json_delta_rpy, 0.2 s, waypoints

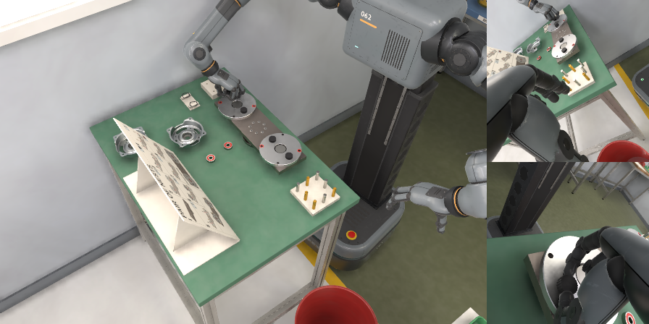R 385 -401 59, 0 1 -100, -49 87 0, 10, tips 17 28 108, 25 62 109, 6 45 63, -13 42 57. L 449 380 242, 0 0 -100, 0 100 0, 96, tips 17 13 122, 29 -106 123, 6 -107 125, -18 -107 121. Base. Camera 1109 503 1124, -41 -47 -78, -74 67 -3

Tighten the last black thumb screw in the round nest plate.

{"right": {"position": {"x": 1.8, "y": -1.2, "z": 0.9}, "rotation": {"roll": 0.0, "pitch": 0.0, "yaw": -27.5}, "grip": 0.00, "thumb": {"thumb_x": 1.2, "thumb_y": 6.4, "thumb_z": -2.5}, "index": {"index_x": -1.0, "index_y": -7.9, "index_z": -3.7}, "middle": {"middle_x": 0.0, "middle_y": 0.0, "middle_z": 0.6}, "ring": {"ring_x": 0.2, "ring_y": -0.8, "ring_z": 0.4}}, "left": {"position": {"x": 0.0, "y": 0.8, "z": -0.3}}, "base": {"forward": -0.1, "left": -0.1, "turn_left": 0.0}}
